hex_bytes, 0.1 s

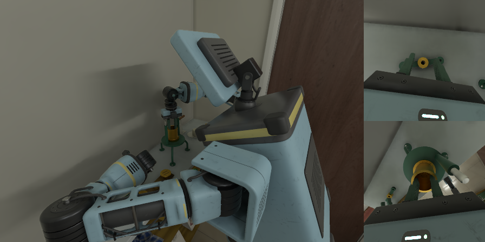R -69 444 853, 0 100 0, 92 0 39, 28. L -258 571 602, -48 76 44, 68 1 73, 48. Base. Camera 636, -1 43 90, 100 3 0

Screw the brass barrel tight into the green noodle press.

8017FF8007EE7EFA80AFB8008008008008008008FF800800800
